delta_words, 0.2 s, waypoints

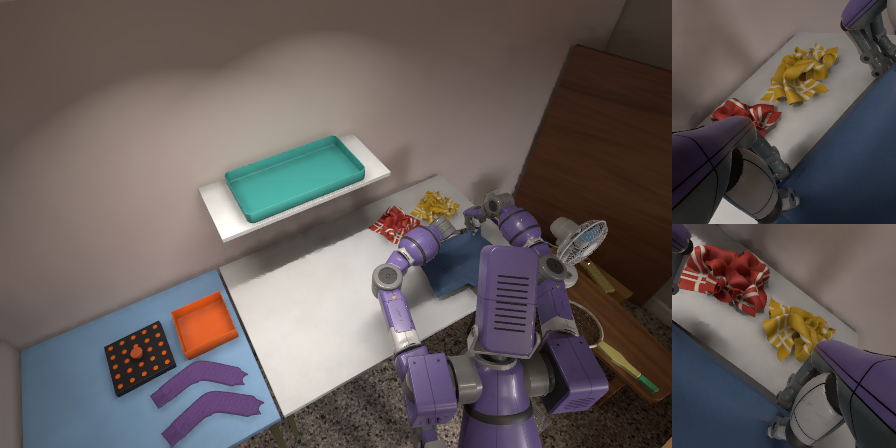R 499 1267 1102, 7 99 -12, -50 14 85, 4, tips 16 30 125, 21 49 125, 4 49 126, -13 49 122. L 331 1268 1015, 6 99 -13, 19 -14 -97, 2, tips 17 -36 124, 21 -54 126, 4 -52 127, -13 -49 122. Base. Camera 1329, -3 74 67, 100 3 0

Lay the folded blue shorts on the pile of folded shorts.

R right 0 tipaway 0 open 37t499479500i500533501m500536500r499533501 L left 1 open 40t498528501i500471500m500471499r500468500 B500500500
